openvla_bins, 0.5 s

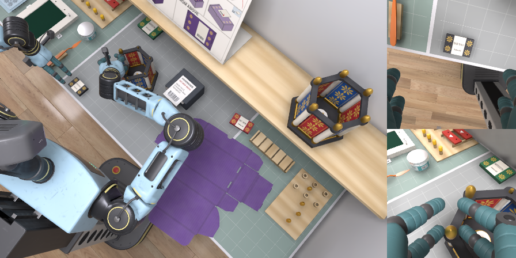R -301 -255 1099, -17 -54 83, 98 -21 7, 13, tips 19 -15 131, 19 14 131, -19 16 131, -19 -16 131. L -522 -223 1068, 0 28 96, 84 51 -15, 112, tips 19 66 131, 19 -66 131, -19 -66 131, -19 66 131. Base. Camera 1154, 0 -28 -96

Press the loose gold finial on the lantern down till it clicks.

127 124 115 128 128 128 26 128 129 128 128 128 128 128 127 128 128 130 128 128 128 128 128 128 128 255 128 128 128 128 128 128 128 128 128 128 128 128 128 128 128
